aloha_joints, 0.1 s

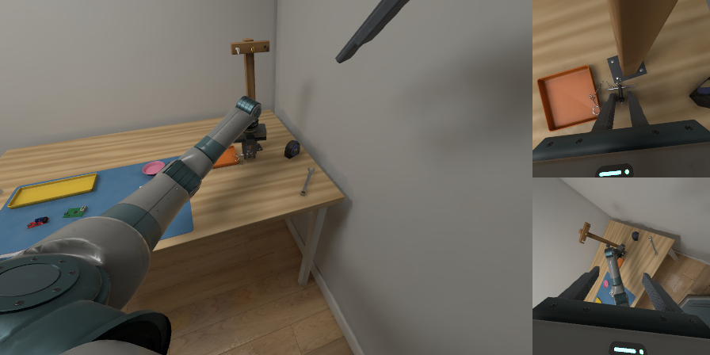R joints 141 13 -92 98 -69 59 -63, 515 157 541, 47 50 -73, -24 -72 -65, 100. L joints 56 33 -29 63 32 -95 44, 784 494 15, 24 20 -95, 63 -78 0, 27. Torso joints 649. Camera 128 43 582, 66 37 -66, 49 -87 0
[0.980, 0.581, -0.512, 1.108, 0.556, -1.654, 0.766, 0.21, 2.458, 0.232, -1.612, 1.715, -1.207, 1.034, -1.093, 0.78, 0.649]

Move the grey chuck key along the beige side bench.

[0.979, 0.579, -0.513, 1.101, 0.556, -1.649, 0.764, 0.00, 2.457, 0.231, -1.613, 1.712, -1.207, 1.035, -1.094, 0.78, 0.649]
